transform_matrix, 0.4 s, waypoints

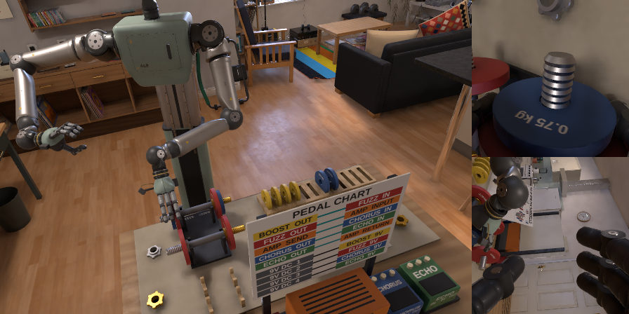R 441 -276 370, 18 98 4, -1 -4 100, 45, tips 0 -32 145, 23 31 146, 0 31 146, -23 31 147. L 595 51 104, 57 19 -80, -75 -27 -61, 92, tips 0 59 145, 23 -77 145, 0 -51 147, -23 -78 145. Base. Camera 1453 372 980, -81 -5 -59, -1 100 -8
right matrix: -0.983 -0.010 0.184 0.441 0.185 -0.037 0.982 -0.276 -0.003 0.999 0.038 0.370; gripper: 0.045; thumb: 0.000 -0.032 0.145; index: 0.023 0.031 0.146; middle: 0.000 0.031 0.146; ring: -0.023 0.031 0.147
left matrix: 0.334 -0.748 0.574 0.595 -0.943 -0.272 0.193 0.051 0.012 -0.606 -0.796 0.104; gripper: 0.092; thumb: 0.000 0.059 0.145; index: 0.023 -0.077 0.145; middle: 0.000 -0.051 0.147; ring: -0.023 -0.078 0.145
base: 0.000 0.000 0.000

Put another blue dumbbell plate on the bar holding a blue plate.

right matrix: -0.983 -0.011 0.184 0.440 0.185 -0.034 0.982 -0.276 -0.004 0.999 0.035 0.370; gripper: 0.046
left matrix: 0.332 -0.749 0.574 0.595 -0.943 -0.270 0.193 0.051 0.010 -0.605 -0.796 0.105; gripper: 0.095; thumb: 0.000 0.061 0.145; index: 0.023 -0.078 0.145; middle: 0.000 -0.053 0.148
base: 0.000 0.000 0.001
